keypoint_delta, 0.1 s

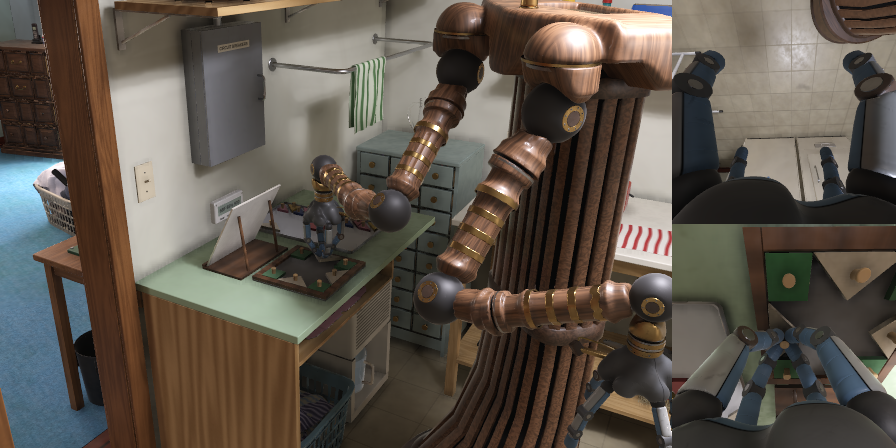R -33 915 1910, 0 100 0, -96 0 -27, 9, tips 0 -14 179, 15 0 179, 0 15 179, -14 0 179. L 539 822 956, 0 100 0, -23 0 97, 195, tips 0 110 179, 110 0 179, 0 -110 179, -110 0 179. Base. Camera 959, 0 39 92, 100 -1 0

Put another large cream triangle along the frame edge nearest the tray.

R500505500492500498509500503t500508496i488500493m500488494r512500493 L500500500 B500500500
